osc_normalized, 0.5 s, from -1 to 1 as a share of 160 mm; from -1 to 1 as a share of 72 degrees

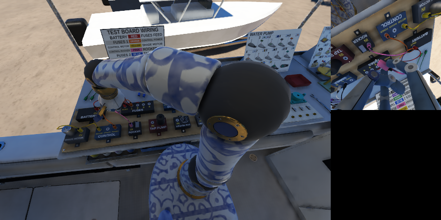R 364 316 200, 26 17 -95, 78 54 31, 19, tips 0 28 101, 12 3 144, -12 2 144. Base. Head -8 55. Camera 11 141 649, 57 -8 -82, -14 -99 0

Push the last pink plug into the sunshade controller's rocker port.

[-0.055, 0.420, -0.463, 0.149, -0.272, -0.125, 0.78, 0.000, 0.000, 0.000, 0.000, 0.000, 0.000, 0.000, 0.000, 0.000, 0.000, 0.000, 0.000, 0.000, 0.000]
